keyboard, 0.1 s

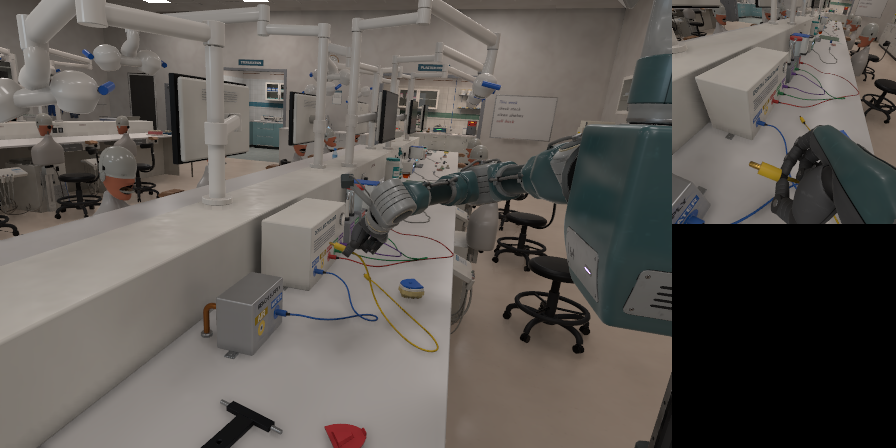R 43 326 901, -49 86 14, 28 0 96, 0, tips 17 35 107, 19 53 108, 7 44 66, -10 42 58, -21 41 53. Base. Camera 1385, 2 27 96, 100 -6 0

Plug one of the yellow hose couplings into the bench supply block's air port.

> a1 r1 s3 B 1 14 -0.1
